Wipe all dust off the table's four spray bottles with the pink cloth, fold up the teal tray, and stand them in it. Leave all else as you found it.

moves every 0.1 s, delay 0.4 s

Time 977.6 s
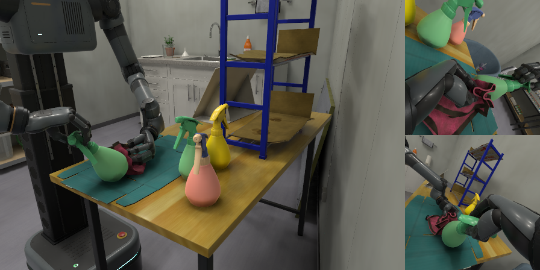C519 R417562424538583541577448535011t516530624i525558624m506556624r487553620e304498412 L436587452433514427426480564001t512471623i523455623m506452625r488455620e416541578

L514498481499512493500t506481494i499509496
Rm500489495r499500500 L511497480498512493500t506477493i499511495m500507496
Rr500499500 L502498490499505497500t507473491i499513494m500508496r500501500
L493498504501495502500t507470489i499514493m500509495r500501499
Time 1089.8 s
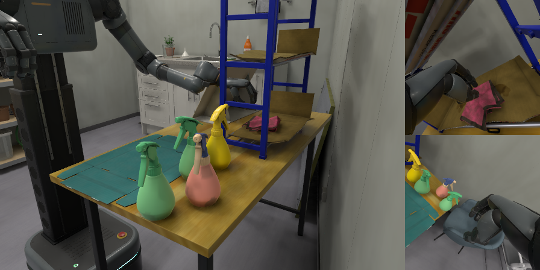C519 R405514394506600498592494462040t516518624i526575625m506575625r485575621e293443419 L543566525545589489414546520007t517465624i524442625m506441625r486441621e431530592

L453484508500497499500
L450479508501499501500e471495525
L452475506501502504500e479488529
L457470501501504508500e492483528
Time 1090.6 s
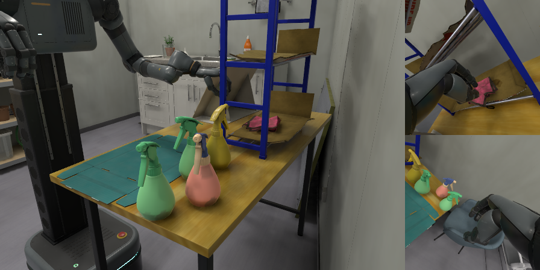C519 R404514394506600498592493462040t516518624i526575625m506575625r485575621e293443419 L515554529544589490413545518007t517465624i524442625m506441625r486441621e414530604

L487453478505523516500
L486454479505531509500
L486456480505536504500
L489465484504531500500
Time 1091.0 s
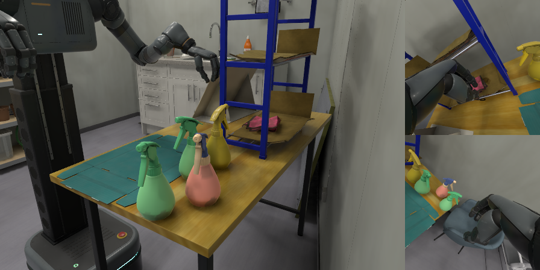C519 R404514394506600498592493462040t516518624i526575625m506575625r485575621e293443419 L504537523519598490407521529007t517465624i524442625m506441625r486441621e423523610

L493475489502523499500
L497487494501513500500
hold
L500499500
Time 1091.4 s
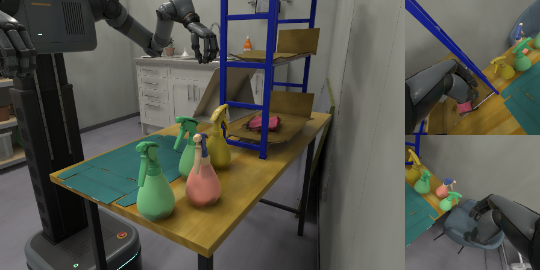C519 R404514394506600498592493462040t516518624i526575625m506575625r485575621e293443419 L497519515504600494428507569007t517465624i524442625m506441625r486441621e439513608

hold
hold
hold
L501501500
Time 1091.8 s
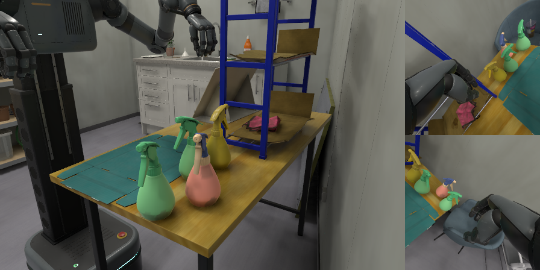C519 R405514394506600498592494462040t516518624i526575625m506575625r485575621e293443419 L496514513504600495440506579007t517465624i524442625m506441625r486441621e444509607

hold
hold
L500500500
hold
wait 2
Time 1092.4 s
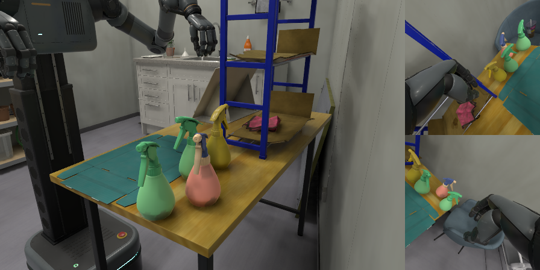C519 R405514394506600498592493462040t516518624i526575625m506575625r485575621e293443419 L496514513504600495440506579007t517465624i524442625m506441625r486441621e444509607

Re498504499
hold
hold
Re498505498
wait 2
Re499505499
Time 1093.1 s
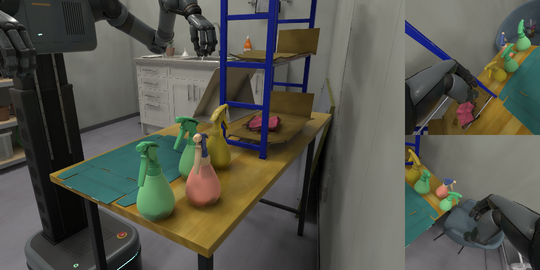C519 R405514394506600498592493462040t516518624i526575625m506575625r485575621e293444419 L496514513504600495440506579007t517465624i524442625m506441625r486441621e444509607

hold
hold
Re499504499
hold
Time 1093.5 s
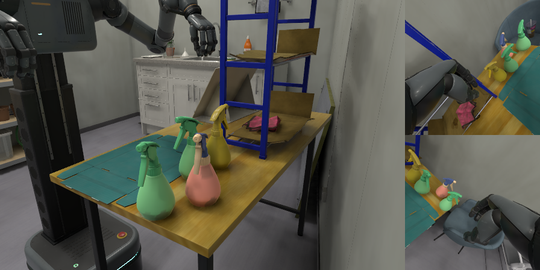C519 R405514394506600498592493462040t516518624i526575625m506575625r485575621e293445419 L496514513504600495440507579007t517465624i524442625m506441625r486441621e444509607

hold
Re499504499
hold
hold
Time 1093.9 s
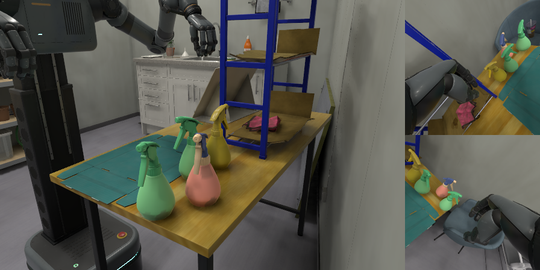C519 R404515394506600498592494462040t516518624i526575625m506575625r485575621e292447419 L496514513504600495440507579007t517465624i524442625m506441625r486441621e444509607

Re499504499 L500500500
hold
Re498506499
hold
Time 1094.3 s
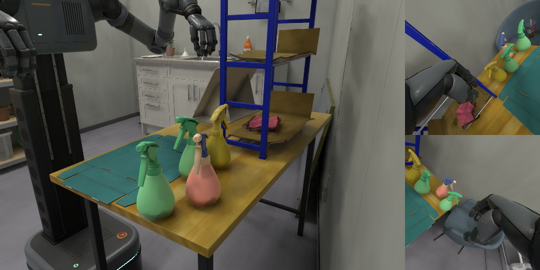C519 R405514394506600498592493462040t516518624i526575625m506575625r485575621e292448418 L496514513504600495440507579007t517465624i524442625m506441625r486441621e444509607

Re499507499
hold
hold
hold
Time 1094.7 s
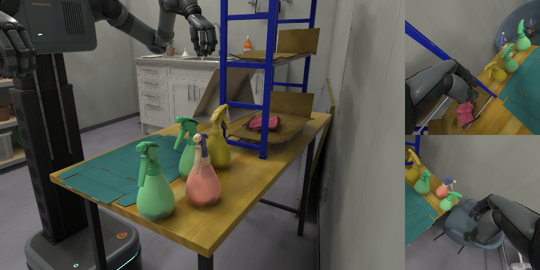C519 R404515393506600498592494462040t516518624i526575625m506575625r485575621e291450418 L496514513504600495440507579007t517465624i524442625m506441625r486441621e444509607

hold
Li500499500
Lt517494499i501487502m500493502r500499501
Lt539478490i505453498m500470506r499487504
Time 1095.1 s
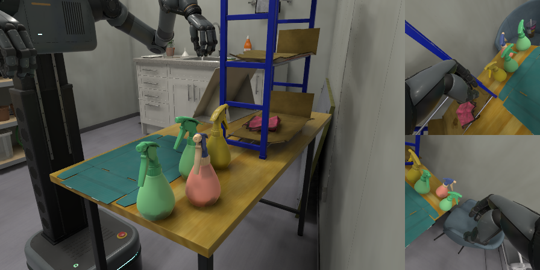C519 R405514394506600498592494462040t516518624i526575625m506575625r485575621e291452418 L496514513504600495440506579007t517465624i524442625m506441625r486441621e444509607

Lt547462475i507433485m500440500r496451500
Lt532451462i507436473m500426483r493428484
Lt506453459i504460475m500444477r494435474
Lt490468473i502482484m500465476r497466480
Lt489485489i501495495r499490492
